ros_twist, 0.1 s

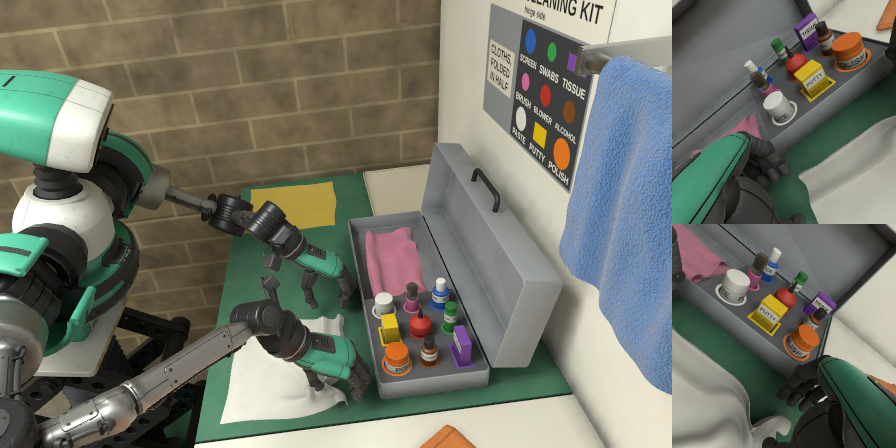R 524 -237 39, -3 4 -100, 100 6 -3, 42, tips 15 18 124, 21 75 125, 4 75 126, -13 76 122, -28 77 109. L 525 -36 39, -3 -4 -100, -100 5 3, 42, tips 15 -18 124, 21 -76 126, 4 -75 125, -13 -75 122, -28 -78 109. Base. Camera 546 -767 707, 2 84 -55, 99 -8 -10

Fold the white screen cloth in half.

right_twist: {linear: {x: -0.002, y: 0.001, z: 0.005}, angular: {x: 0.00, y: 0.00, z: 0.00}}
right_gripper: {position: 0.042}
right_thumb: {thumb_x: 0.000, thumb_y: 0.000, thumb_z: 0.000}
right_index: {index_x: 0.000, index_y: 0.000, index_z: 0.000}
right_middle: {middle_x: 0.000, middle_y: 0.000, middle_z: 0.000}
right_ring: {ring_x: 0.000, ring_y: 0.000, ring_z: 0.000}
right_little: {little_x: 0.000, little_y: 0.000, little_z: 0.000}
left_twist: {linear: {x: 0.000, y: 0.000, z: 0.000}, angular: {x: 0.00, y: 0.00, z: 0.00}}
left_gripper: {position: 0.042}
left_thumb: {thumb_x: 0.000, thumb_y: 0.000, thumb_z: 0.000}
left_index: {index_x: 0.000, index_y: 0.000, index_z: 0.000}
left_middle: {middle_x: 0.000, middle_y: 0.000, middle_z: 0.000}
left_ring: {ring_x: 0.000, ring_y: 0.000, ring_z: 0.000}
left_little: {little_x: 0.000, little_y: 0.000, little_z: 0.000}
cmd_vel: {linear: {x: 0.000, y: 0.000}, angular: {z: 0.00}}
